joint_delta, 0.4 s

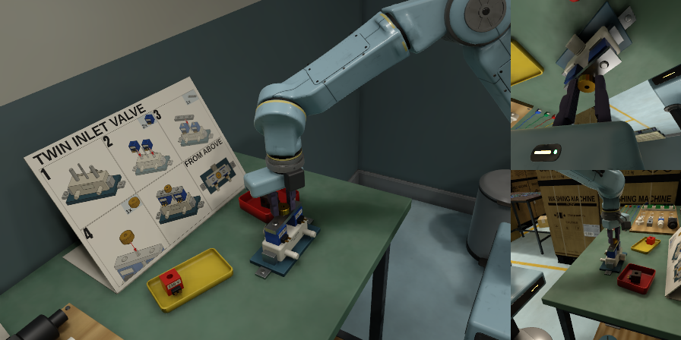R joints -14 31 22 92 -31 70 -129, 521 259 105, 0 1 -100, -51 -86 -1, 24. Torso joints 446. Base. Camera 160 803 603, 53 -66 -53, -82 -57 -11

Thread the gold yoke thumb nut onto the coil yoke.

R400489368502578490959490
